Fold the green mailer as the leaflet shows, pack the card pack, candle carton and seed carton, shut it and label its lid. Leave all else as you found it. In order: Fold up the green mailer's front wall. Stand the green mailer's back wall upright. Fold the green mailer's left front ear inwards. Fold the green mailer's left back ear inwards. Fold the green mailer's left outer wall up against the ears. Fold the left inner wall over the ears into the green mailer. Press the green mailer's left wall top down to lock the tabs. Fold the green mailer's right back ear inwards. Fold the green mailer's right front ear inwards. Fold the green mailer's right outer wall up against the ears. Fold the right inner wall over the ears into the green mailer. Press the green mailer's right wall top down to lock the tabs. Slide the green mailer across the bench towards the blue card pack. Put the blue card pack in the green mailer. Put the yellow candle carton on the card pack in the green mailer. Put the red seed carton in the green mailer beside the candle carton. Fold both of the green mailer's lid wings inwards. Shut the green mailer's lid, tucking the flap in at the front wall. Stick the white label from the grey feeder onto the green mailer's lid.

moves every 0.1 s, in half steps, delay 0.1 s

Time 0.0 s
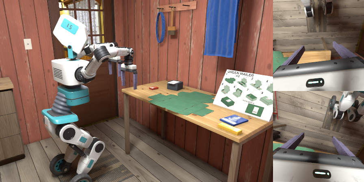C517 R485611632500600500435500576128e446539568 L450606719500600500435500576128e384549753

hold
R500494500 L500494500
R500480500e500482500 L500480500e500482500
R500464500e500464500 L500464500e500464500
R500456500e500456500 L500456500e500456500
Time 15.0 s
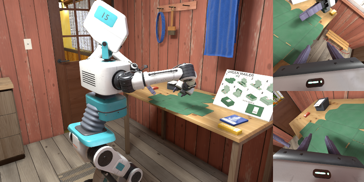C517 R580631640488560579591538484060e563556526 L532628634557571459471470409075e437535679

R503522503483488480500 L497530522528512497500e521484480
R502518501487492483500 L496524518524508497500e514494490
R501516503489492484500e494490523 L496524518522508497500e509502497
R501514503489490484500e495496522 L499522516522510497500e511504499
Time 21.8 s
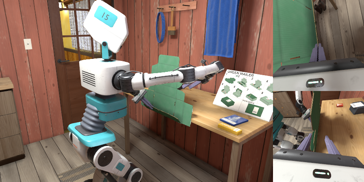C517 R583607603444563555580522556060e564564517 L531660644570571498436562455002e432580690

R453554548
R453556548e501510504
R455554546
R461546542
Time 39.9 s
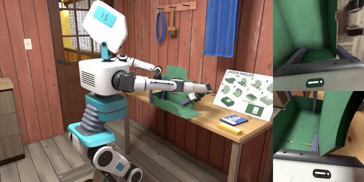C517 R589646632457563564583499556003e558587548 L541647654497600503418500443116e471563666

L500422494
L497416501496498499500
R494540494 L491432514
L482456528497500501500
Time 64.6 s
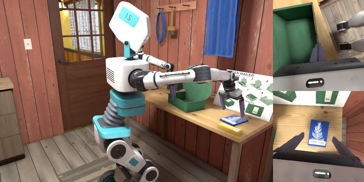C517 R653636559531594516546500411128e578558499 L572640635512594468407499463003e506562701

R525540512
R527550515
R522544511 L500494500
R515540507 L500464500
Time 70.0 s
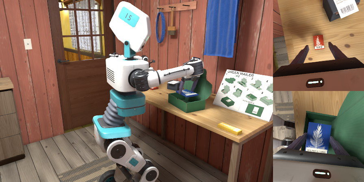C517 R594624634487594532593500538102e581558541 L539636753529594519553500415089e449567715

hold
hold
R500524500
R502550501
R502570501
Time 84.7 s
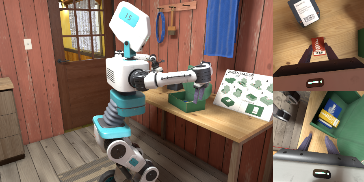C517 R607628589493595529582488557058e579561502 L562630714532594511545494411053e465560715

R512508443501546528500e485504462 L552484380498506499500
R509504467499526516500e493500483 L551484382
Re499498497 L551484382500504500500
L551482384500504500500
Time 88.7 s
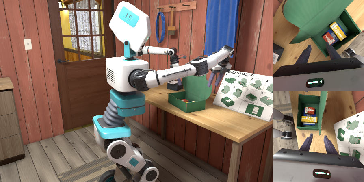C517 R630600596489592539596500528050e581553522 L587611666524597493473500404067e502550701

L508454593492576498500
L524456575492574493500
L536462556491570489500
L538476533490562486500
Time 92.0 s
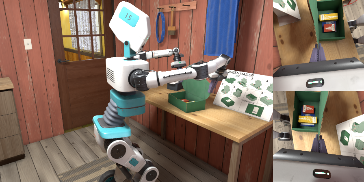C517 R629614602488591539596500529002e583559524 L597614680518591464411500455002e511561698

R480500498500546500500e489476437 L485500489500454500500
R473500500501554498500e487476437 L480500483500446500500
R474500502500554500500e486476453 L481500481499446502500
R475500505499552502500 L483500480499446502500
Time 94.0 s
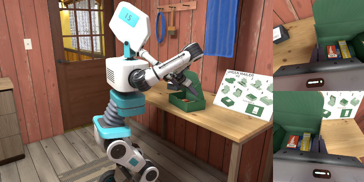C517 R606622608573563527534502406002e576538532 L585622660572563530541497409002e505552700

L499506497
hold
hold
hold
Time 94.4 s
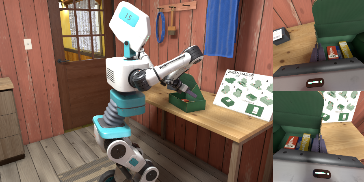C517 R606623608577557529533502406002e576539533 L585623659576557532541497409002e506553700

L500500500499500502540
L500500500499500502540
L500500500499500502540
L500500500499500502540
L500502500499500502540
L500500500500500500533
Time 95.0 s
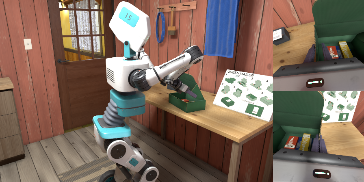C517 R606623608577557529533502406002e576539533 L585624659575558532541497409042e506553700

L500500500
hold
hold
hold
L496498499
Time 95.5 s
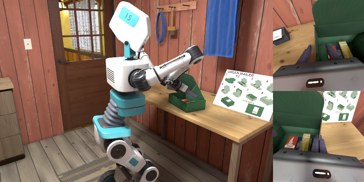C517 R606623608577557529533502406002e576539533 L585624659575557532541497409063e506553700

L478484491
L459466483499502504500
L454450485494516523500e437448519
L461440489489530541500
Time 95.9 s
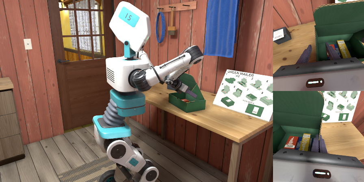C517 R606623608577557529533502406002e576539533 L577617657572563528537499407063e499547702

L473428493486540544500
L482422496484546541500
L490416497486552537500
L498408493488558532500
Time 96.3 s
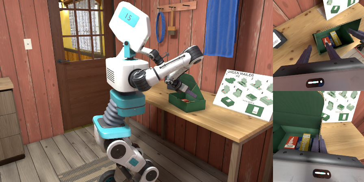C517 R606623608577557529533502406002e576539533 L573600656554584499505496400063e481541707

L504404487491564527500
L517410474498572518500
L533420462503578509500
L553440454509580499500
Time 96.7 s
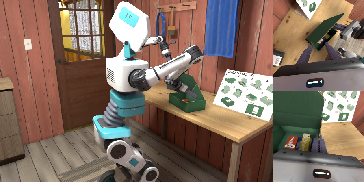C517 R606623608577557529533502406002e576539533 L577580651533591474455491411063e490539703

L571466452516578490500
L587498459522574484500
L593520467526566479500
L580532482523550480500
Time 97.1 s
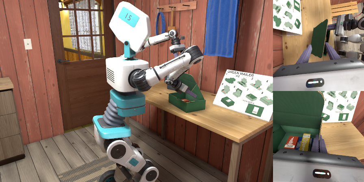C517 R606623608577557529533502406002e576539534 L594578642525592471415507449063e511539689

L553534492518534485500
L507536492508516494500
L471540486501504504500
L460550487494498517500
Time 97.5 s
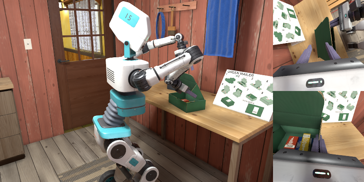C517 R606623608577557529533502406002e576539533 L597586639524593473408514464062e514542687

L465560486489498528500
L470570488486500537500
L480572491486500537500
L498572499492500525500
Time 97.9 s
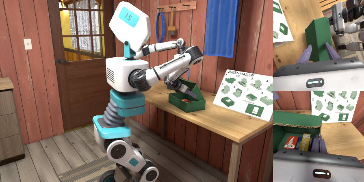C517 R605624608578555529533502406002e576539534 L591598637502593463408488463062e520550685

L513570506497500516500
L520560509494500517500
L522550509493500523500
L516536507494500517500
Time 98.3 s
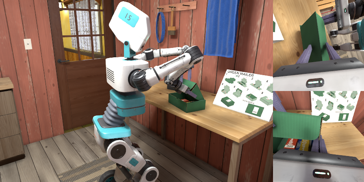C517 R605623608577556529533502406002e576539533 L594608638488590458411472465063e528558676

L509524505499500508500
L503520503
hold
R502504501499500502528
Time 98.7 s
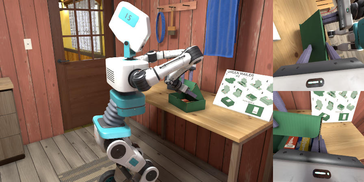C517 R605623607577556529533502406002e576539533 L595610639485589457412469465063e531559672

hold
R502502501
hold
hold
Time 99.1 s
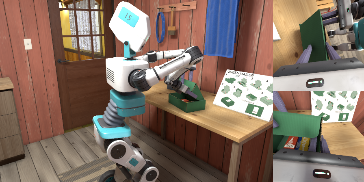C517 R605624607577557529533502406030e576539533 L595610639485589457412469465063e531559672

hold
hold
R485488495
R463470486
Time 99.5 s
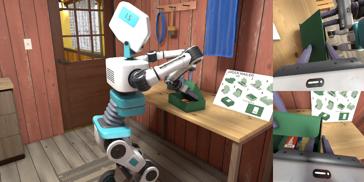C517 R604623607577557529533502406030e576539533 L595610638485589457412468465063e531559672

R444456479e482464490
R435454474499500502500e476454490
R451468469485486508500 L497514501504500493500
R479490462463468515500 L492518498507498484500
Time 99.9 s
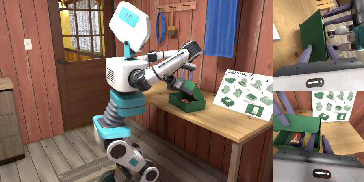C517 R592614601575560530537499407030e571530528 L595611638487590458411471465063e529559674

R496506461455454521500 L487520496509498478500e451484572
R502510463457446524500 L485522495510500476500
R502508463462444521500e463482414 L485522495510500476500
R500506466467444519500e468490431 L487520496509500478500
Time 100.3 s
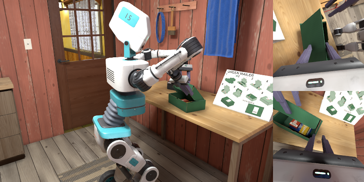C517 R592615593552579531570481431030e565525507 L592615637504594465408490463063e519556688

R502504469471446518500e490524434 L487520496509500480500
R502504469475444517500e513562428 L488522498508500482500
R499506466479438518500e522586432 L488524498509500480500
R500506462483434520500e521592442 L488526498509502478500
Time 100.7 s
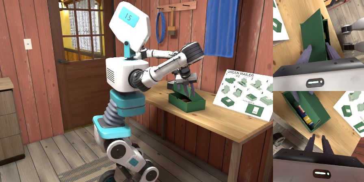C517 R592616586527591533594483471030e565537491 L589619636521594471408509462063e512555695

R500506460487430519500e516586457 L490528499509502478500
R499504458491426520500 L492530499509500478500
R500504462496430518500 L492530499510500476500
R499502470501442515500 L492526498509500480500
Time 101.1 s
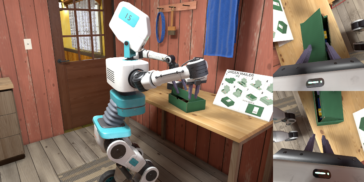C517 R592617577495594533597497523030e568551485 L587624635539590478411530464063e506554700

R499500483501468509500 L496516499505500491500
R500500494499490502500
hold
hold
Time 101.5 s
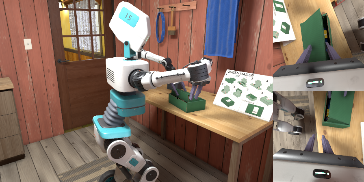C517 R592617575487594532593500537030e569552485 L587626635543588480413535465064e505554701

L485504495493500521540
L470504490485500539540
L470502490484502543540
L478500491485502539540
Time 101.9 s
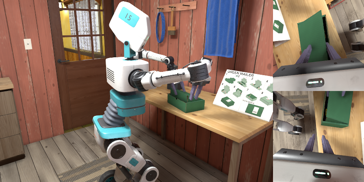C517 R592617575487594532593500537030e569552485 L583625634526593474408515463065e507555699

L482506492488502530540
L493508496493500516500
L497514497497500510500
L496520499
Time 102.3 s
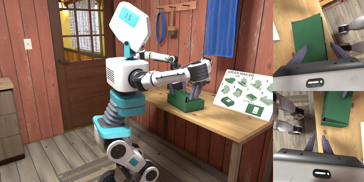C517 R592616575487594532593500537030e569552485 L580626633513594468407500463105e510558697

L496524499
L496524499
L498524499
L500520500
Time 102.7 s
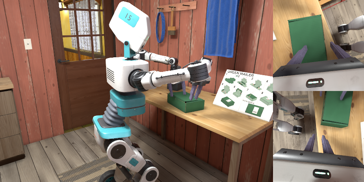C517 R592617575487594532593500537030e569552485 L580631633512594468407500463105e511560698

L500516500e506500496
L500512500
L500512500
R502502501
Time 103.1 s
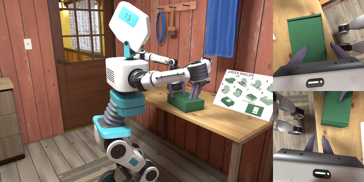C517 R592616575487594532593500537030e569552485 L580632633513594469407501463105e511559698

hold
hold
R509496537498500499470 L500478500499500504460
R515492576496500499500 L502448501497496503460
R518488607496500499500 L503436511486474498460
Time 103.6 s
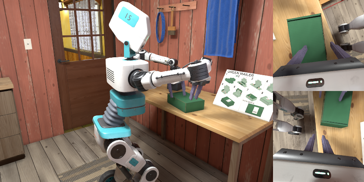C517 R593616580488594531593500537030e573550493 L580628632513594469407500463105e510557698

R521486623497500497500e537472624 L497450528475450494500
R524484634495500496500e529474638 L492474556465434491460
R525486636495500496500e518484645 L490494583459428491460
R524486634497500497500 L487506605454428491465
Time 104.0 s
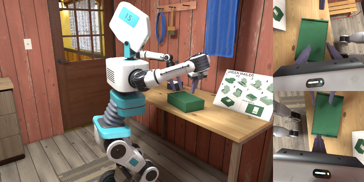C517 R598613607488596527593501537000e579545523 L579620642532586459429493430065e489560710

R524486628497500497500 L486512622452430493500
R518488605 L487516630451432495500
R513492576499500496500 L490516634449436494500
R509496537 L494516633447440493500
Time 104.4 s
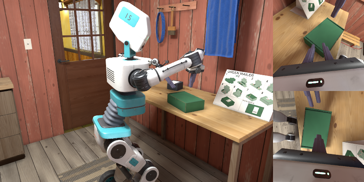C517 R601610632489596524593502538000e576548550 L576622668560567455472465411030e460571716

R504498512 L494516633447442493500
L493518630447446493500
L492518628450450492500
L489520623451456490500
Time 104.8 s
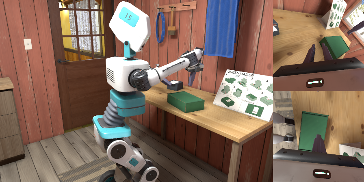C517 R602610635490597524593500537000e576548551 L574626697580546462505432427030e447576715

L487520616451458488500
L487518611449460483500
L487518611445460480500
L490516608444460478500e513540498
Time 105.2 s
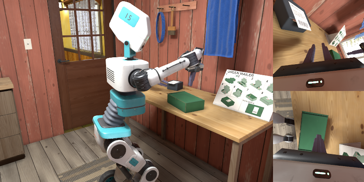C517 R602610635491597524593500537000e576548551 L571631723594525476514409461030e446580714

L498510583445464474500e518546497
L505506556454470474500
L508498528474482483500
L504498508
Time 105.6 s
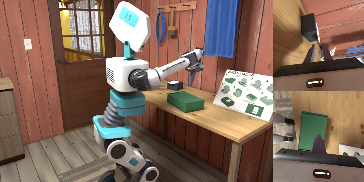C517 R602610635491597524593500537000e576548551 L570633739600502494502400499030e449588714

hold
hold
L521500499500502500500
L542500499
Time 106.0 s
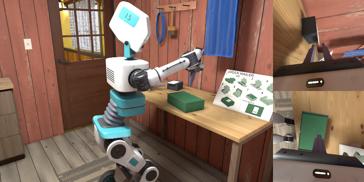C517 R602610635491597524593500537000e576548551 L571633739600501495501400500030e451589714

L547500497500502500500
L540500498
L536500499
L532500498
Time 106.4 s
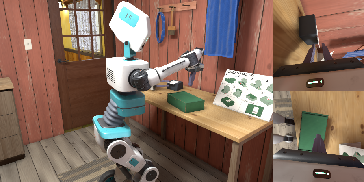C517 R602610635491597524593500537000e576548551 L581633739600501493501400500030e458593714

L520500498
hold
hold
hold
hold
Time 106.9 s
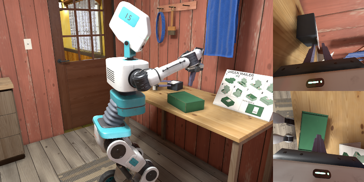C517 R602610635490597524593500537000e576548551 L584633739600501494501400500030e459594713

hold
hold
L498502499
hold
L500500500
hold
L502500501500500500470
L500500500
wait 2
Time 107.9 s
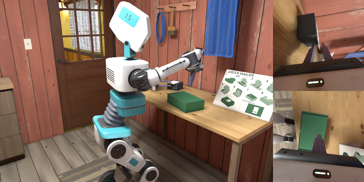C517 R602610635490597524593500537000e576548551 L584633739600501494501400500030e459594713

hold
hold
hold
hold
